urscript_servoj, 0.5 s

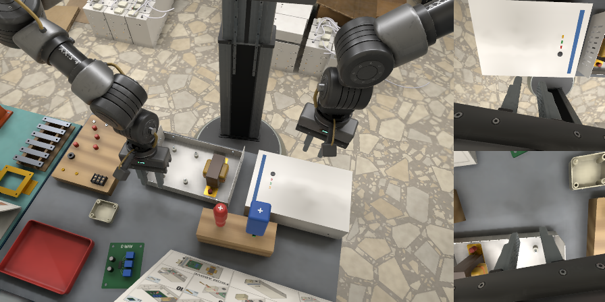R joints 84 24 -116 94 -57 -18 -19, 544 -190 78, 19 1 -98, -3 -100 -1, 34. L joints 107 25 -127 116 -57 1 -22, 460 206 193, 0 0 -100, -32 -95 0, 26. Torso joints 887. Base. Camera 844 47 794, -50 -6 -86, -13 99 0
servoj([1.4667, 0.4134, -2.0297, 1.6426, -0.9995, -0.3109, -0.3396]) # right
rq_move(177) # right
servoj([1.8621, 0.4371, -2.2218, 2.0314, -0.9885, 0.0209, -0.3895]) # left
rq_move(195) # left
set_torso([0.887])
set_base([0.000, 0.000, 0.0000])

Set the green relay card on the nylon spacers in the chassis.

servoj([1.4484, 0.3575, -2.0596, 1.2518, -0.7656, -0.2323, -0.7425]) # right
servoj([1.8633, 0.4376, -2.2216, 2.0326, -0.9889, 0.0216, -0.3891]) # left
set_base([0.000, 0.000, -0.0003])
